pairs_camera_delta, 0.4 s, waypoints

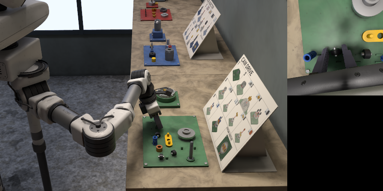R 61 112 1496, 32 79 52, 20 48 -85, 32. Base. Camera 1734, -1 -87 -49

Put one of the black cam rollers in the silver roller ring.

position x=+0 y=+0 z=+0 grip=-18 | base forward=+0 left=+0 turn_left=+0.0
